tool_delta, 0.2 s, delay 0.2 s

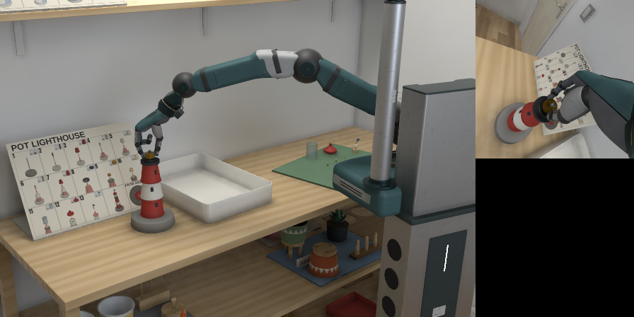R -266 594 1726, 0 100 2, -100 0 5, 10, tips 6 29 125, 24 63 126, 6 45 69. Base. Camera 833, 0 33 94, 100 0 0

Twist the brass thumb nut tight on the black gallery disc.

R500500500500500500490t515510497i493491497m500500499 B500500500
